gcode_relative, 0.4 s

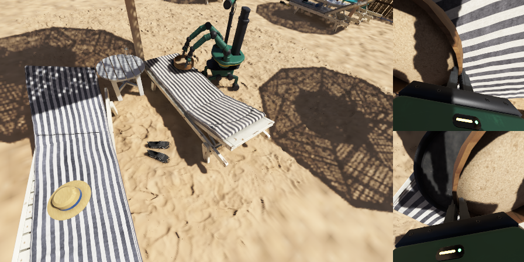R 632 -119 434, 33 -2 -94, 4 100 -1, 8. L 624 164 435, 33 -2 -95, 4 100 0, 8. Base. Camera 938 2320 1742, -17 -59 -79, -98 17 8

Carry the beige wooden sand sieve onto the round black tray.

T1 G91 G1 X1.1 Y-70.4 Z-11.4 A0.0 B0.0 C0.0 S0.4
T2 G91 G1 X1.8 Y-70.6 Z-8.6 A0.0 B0.0 C0.0 S0.0
